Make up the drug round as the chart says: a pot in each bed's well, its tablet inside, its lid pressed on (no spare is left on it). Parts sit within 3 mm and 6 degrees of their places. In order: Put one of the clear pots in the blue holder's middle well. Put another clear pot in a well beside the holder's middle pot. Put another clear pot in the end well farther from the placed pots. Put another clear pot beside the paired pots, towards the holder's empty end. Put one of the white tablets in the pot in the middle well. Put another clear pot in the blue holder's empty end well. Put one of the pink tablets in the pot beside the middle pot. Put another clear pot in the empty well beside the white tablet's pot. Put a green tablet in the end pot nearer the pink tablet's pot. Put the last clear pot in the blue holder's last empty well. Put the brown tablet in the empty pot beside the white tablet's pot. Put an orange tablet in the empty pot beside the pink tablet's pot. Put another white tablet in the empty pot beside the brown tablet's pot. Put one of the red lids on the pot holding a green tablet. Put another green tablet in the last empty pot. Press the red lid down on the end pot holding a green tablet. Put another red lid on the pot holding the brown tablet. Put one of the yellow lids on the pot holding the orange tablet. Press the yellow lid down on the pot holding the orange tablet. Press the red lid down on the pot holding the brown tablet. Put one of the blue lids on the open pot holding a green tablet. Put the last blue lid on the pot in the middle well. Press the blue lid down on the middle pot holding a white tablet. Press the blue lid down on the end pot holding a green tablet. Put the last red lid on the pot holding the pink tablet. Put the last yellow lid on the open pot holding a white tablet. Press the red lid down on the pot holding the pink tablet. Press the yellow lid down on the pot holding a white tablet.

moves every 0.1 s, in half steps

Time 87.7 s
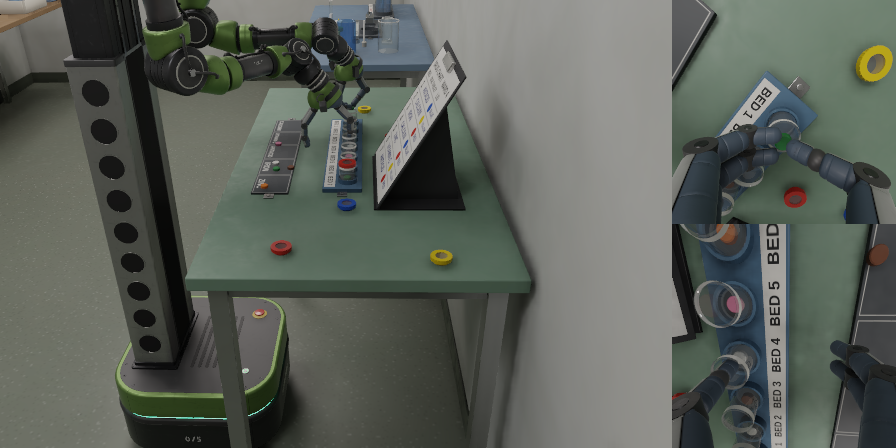C529 R492647636505600500400505494100t500441646i512558647m488558647e415580571 L508643687505600503583494555005t500511629i512489631m488488631e404580675

R498520499
R498516499
R496508500
hold
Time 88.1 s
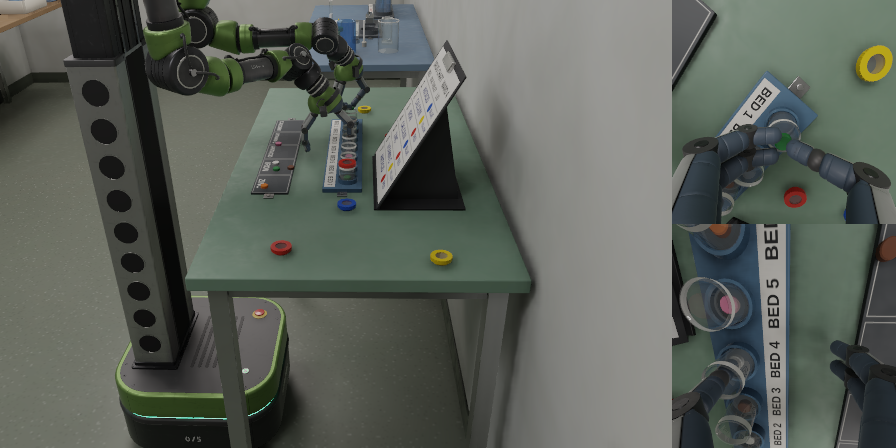C529 R492650636506600500400506494100t500441646i512558647m488558647e415580571 L508643687505600503583494555005t500511629i512489631m488488631e404580675

R493500500
hold
hold
hold
